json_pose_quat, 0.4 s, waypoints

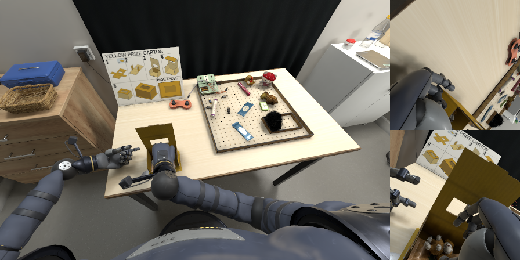R 395 102 846, 30 17 -94, 95 0 30, 35, tips 15 12 124, 15 80 125, 7 43 74, -10 41 65, -22 39 59. L 453 212 839, 21 -97 12, -38 4 92, 53, tips 15 -1 124, 15 -93 126, 7 -44 74, -10 -40 66, -21 -39 59. Head -7 54. Camera 122 -9 1391, 58 -7 -81, -13 -99 0
{"right": {"position": [0.395, 0.102, 0.846], "rotation": [0.047, 0.686, 0.706, 0.167], "gripper": 0.035, "thumb": [0.015, 0.012, 0.124], "index": [0.015, 0.080, 0.125], "middle": [0.007, 0.043, 0.074], "ring": [-0.010, 0.041, 0.065], "little": [-0.022, 0.039, 0.059]}, "left": {"position": [0.453, 0.212, 0.839], "rotation": [0.718, 0.659, -0.056, 0.217], "gripper": 0.053, "thumb": [0.015, -0.001, 0.124], "index": [0.015, -0.093, 0.126], "middle": [0.007, -0.044, 0.074], "ring": [-0.010, -0.040, 0.066], "little": [-0.021, -0.039, 0.059]}, "head": [-0.128, 0.949]}

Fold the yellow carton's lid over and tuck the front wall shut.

{"right": {"position": [0.393, 0.112, 0.950], "rotation": [-0.025, 0.688, 0.703, 0.179], "gripper": 0.033, "thumb": [0.015, 0.014, 0.124], "ring": [-0.010, 0.041, 0.066], "little": [-0.021, 0.039, 0.059]}, "left": {"position": [0.453, 0.188, 0.840], "rotation": [0.720, 0.658, -0.048, 0.217], "thumb": [0.015, -0.001, 0.125], "little": [-0.021, -0.040, 0.059]}}
